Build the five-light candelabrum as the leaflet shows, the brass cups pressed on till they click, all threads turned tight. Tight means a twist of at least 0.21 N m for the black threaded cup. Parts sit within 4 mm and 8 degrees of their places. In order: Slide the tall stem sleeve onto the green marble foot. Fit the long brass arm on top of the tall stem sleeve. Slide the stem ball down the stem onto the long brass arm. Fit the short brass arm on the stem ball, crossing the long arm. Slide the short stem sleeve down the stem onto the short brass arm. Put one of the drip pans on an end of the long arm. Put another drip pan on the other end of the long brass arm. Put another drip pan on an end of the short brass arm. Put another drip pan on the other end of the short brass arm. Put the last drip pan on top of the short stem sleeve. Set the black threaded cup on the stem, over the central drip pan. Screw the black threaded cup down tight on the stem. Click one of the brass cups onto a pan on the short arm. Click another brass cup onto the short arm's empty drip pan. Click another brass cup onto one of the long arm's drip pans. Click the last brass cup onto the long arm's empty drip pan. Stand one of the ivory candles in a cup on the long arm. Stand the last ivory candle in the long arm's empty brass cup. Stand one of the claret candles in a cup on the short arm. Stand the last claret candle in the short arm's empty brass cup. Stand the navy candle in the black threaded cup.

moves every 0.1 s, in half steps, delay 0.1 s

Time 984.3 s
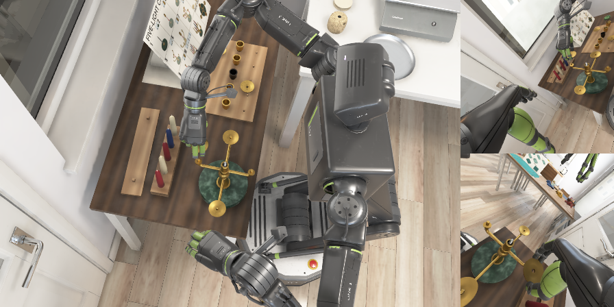C566 R491802387500600501494501400045t515514624i524575626m506575625r490543556l478542551e522741476 L505762301500600501576500435096t515512623i521394624m504394625r487393622l472396602e567762249

R499492484
R503498500497502500500
hold
hold
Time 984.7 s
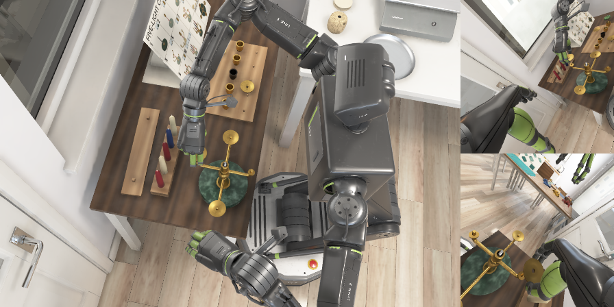C566 R490801383500600500491500400045t515514624i524575626m506575625r490543556l478542551e521740475 L505762302500600501576500435096t515512623i521394624m504394625r487393622l472396602e567762249

R502498501
hold
hold
hold
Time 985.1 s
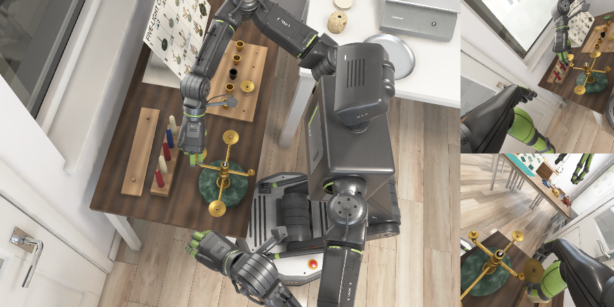C566 R490801383500600500492500400045t515514624i524575626m506575625r490543556l478542551e521740475 L505762301500600501576500435096t515512623i521394624m504394625r487393622l472396602e567762249

hold
R502512504
R502528504497500500500
R502536504
R500532503
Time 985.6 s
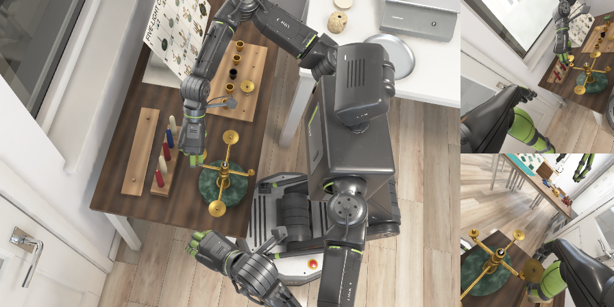C566 R490805383500600499491499400045t515514624i524575626m506575625r490543556l478542551e521743475 L505762301500600501576500435096t515512623i521394624m504394625r487393622l472396602e567762249

R500522503499500502500
R502514501
R503512502
R503514502m500489497
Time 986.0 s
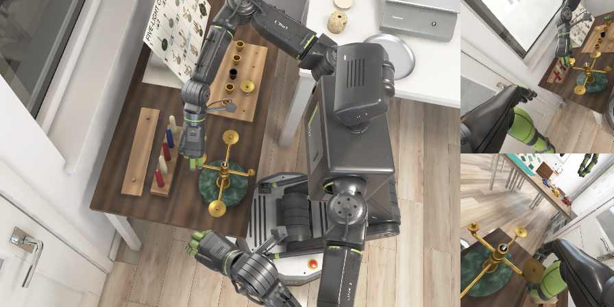C566 R490810383499600498492498400045t515514624i524575626m506575625r490543556l478542551e520746475 L505762301500600501576500435096t515512623i521394624m504394625r487393622l472396602e567762249

R501514498
R500514497
R501512498e496500492
R502510501
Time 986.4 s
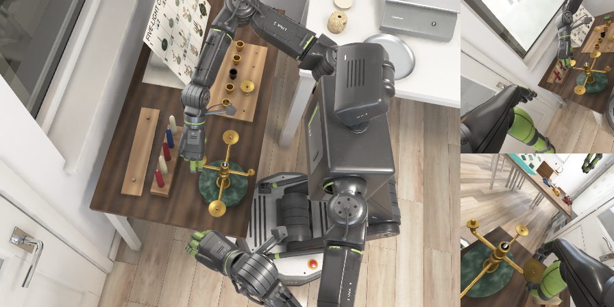C566 R490814383500600498491498400046t515514624i524575626m507575625r490543556l478542551e519747475 L505762301500600501576500435096t515512623i521394624m504394625r487393622l472396602e567762249

hold
hold
hold
hold
hold
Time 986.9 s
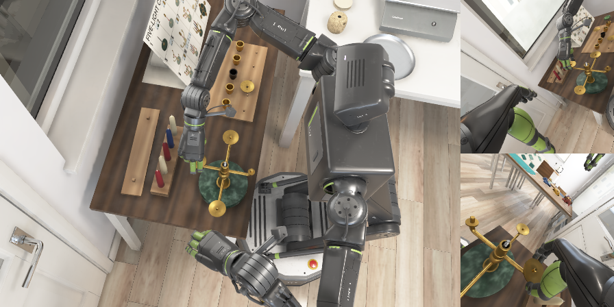C566 R490815383499600498491498400045t515514624i524575626m507575625r490543556l478542551e519747474 L505762301500600501576500435096t515512623i521394624m504394625r487393622l472396602e567762249

R503498502
hold
R502498504
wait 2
Rt501516498i499492499m499491498
Rt500505500i500497500m500497500
R503496502t500499500i500501500m500501500
R503490502t500497500i500503500m500503500
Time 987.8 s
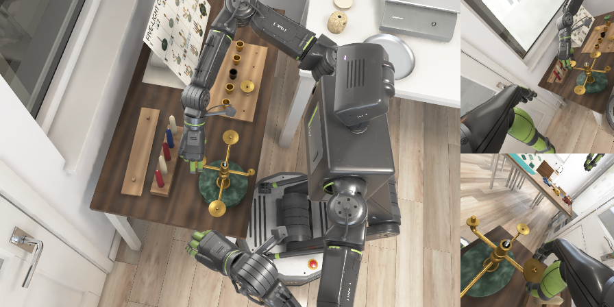C566 R490815383499600498491498400047t515513625i525576626m506575626r490543556l478542551e519747475 L505762301500600501576500435096t515512623i521394624m504394625r487393622l472396602e567762249

R504470505t500496500i500505500m500505500
R505450516t500490499i499513499m500513499r500498503l500499503
R508452553t500494500i499510500m500510500r500499503
R512466591500502500500r500498506l501498506e550494567
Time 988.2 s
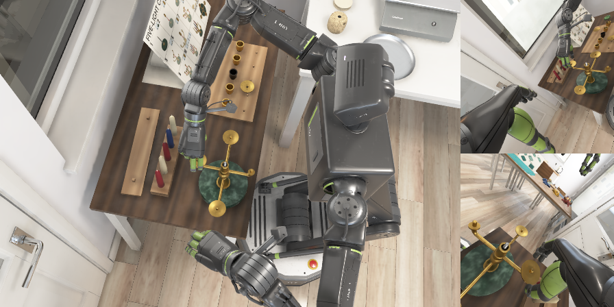C566 R490809384499600498491498400059t514508624i524582626m507582626r490542557l478541551e521745476 L505762301500600501576500435096t515512623i521394624m504394625r487393622l472396602e567762249

R515474608500504500500t500501500m500501500r500499505l500499503e565496577
R517478609500504500500i500499500r500500504
R516486606501504498500r500500502l500500502
R516496606501504498500r500500502
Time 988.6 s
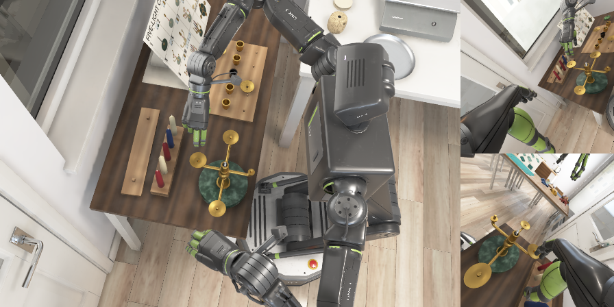C566 R493803408499600498489498401067t514506624i524588626m506588625r490541564l478540556e538746497 L505762302500600501576500434096t515512623i521394624m504394625r487393622l472396602e567762249

R515516605e571526555
R514532602501504498500r500500502l501500502e568526545
R514540599e564528537
R514542599503504500500e565528533
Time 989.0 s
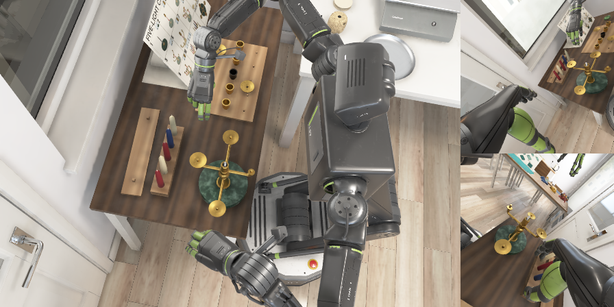C566 R496807431500600498486498401067t514506624i524588626m506588625r490541566l479539559e554752507 L505762302500600501576500435096t515512623i521394624m504394625r487393622l472396602e567762249

R514544599e560526527 Le503496500
R515544598500504500500r500499500
R513544597500504500500
R513544597503504500500
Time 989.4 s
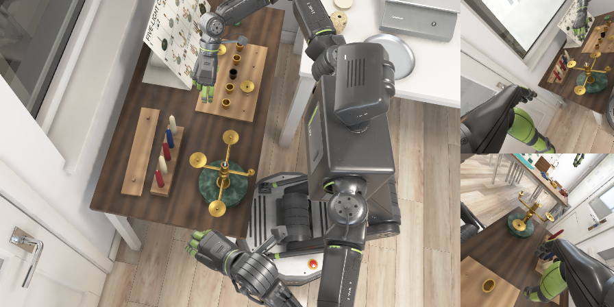C566 R499817453499600498483498401067t514506624i524588626m506588625r490540566l479539559e567758512 L505762302500600500576500435096t515512623i521394624m504394625r487393622l472396602e567762249

R512544598
R512544598500504500500
R513544597500504500500
R515542598503504500500
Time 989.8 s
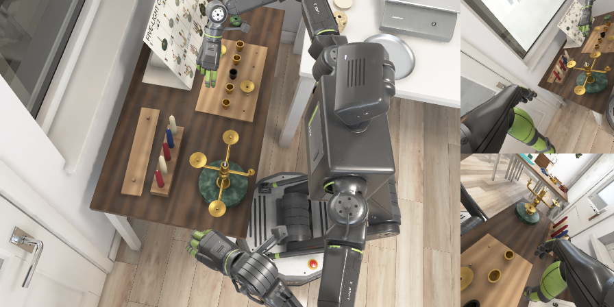C566 R501826472499600499481499402067t514506624i524588626m506588625r490540566l479539559e573761514 L505762302500600500576500435096t515512623i521394624m504394625r487393622l472396602e567762249

R512540598
R512538598500504500500
R514536599500504500500
R514536599
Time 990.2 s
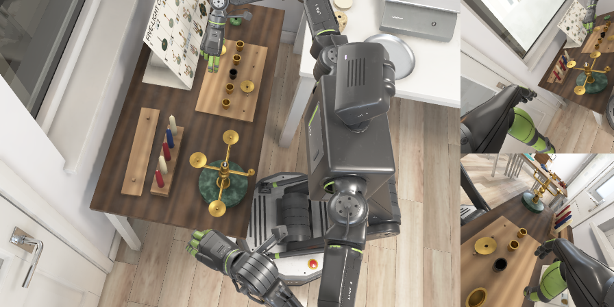C566 R504836494500600499478499402067t514506624i524588626m506588625r490540566l479539559e575762514 L505762302500600500576500435096t515512623i521394624m504394625r487393622l472396602e567762249

R512534598503502500500e472502497
R512534596503504500500e464506491
R508534570e462512492
R508534540e472518491
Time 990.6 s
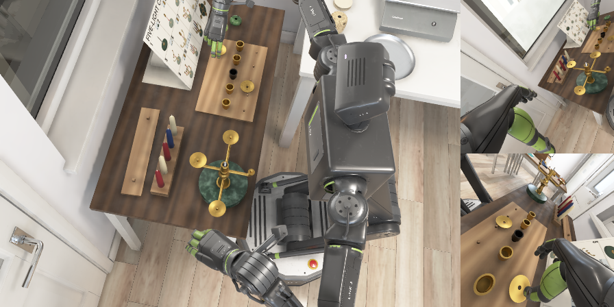C566 R507845518500600500475500403067t514506624i524588626m506588625r490540566l479539559e568765512 L505762302500600500576500435096t515512623i521394624m504394625r487393622l472396602e567762249

R503518517
R502504504
R501498498502502501500
hold
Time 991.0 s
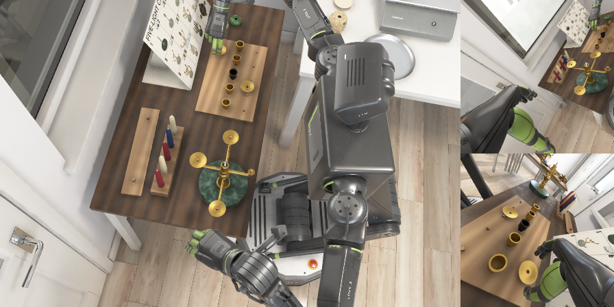C566 R507849521500600500475500403067t514506624i524588626m506588625r490540566l479539559e566766512 L505762302500600500576500435096t515512623i521394624m504394625r487393622l472396602e567762249

hold
hold
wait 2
R501498496
hold
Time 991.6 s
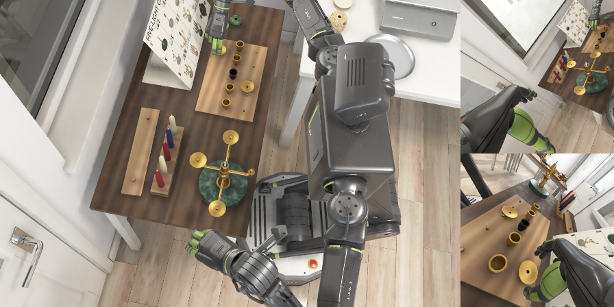C566 R507849521500600501475500403067t514506624i524588626m506588625r490540566l479539559e566766512 L505762302500600500576500435096t515512623i521394624m504394625r487393622l472396602e567762249

hold
hold
R500512500
R500528500
R501532498
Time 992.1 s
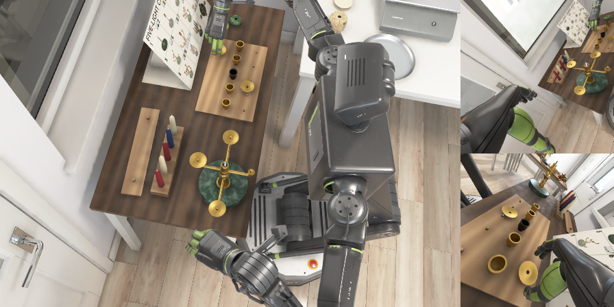C566 R507851521500600500475500403067t514506624i524588626m506588625r490540566l479539559e565768511 L505762302500600500576500435096t515512623i521394624m504394625r487393622l472396602e567762249

R501528498
R502516501500500500500e492518497
R501504498
hold
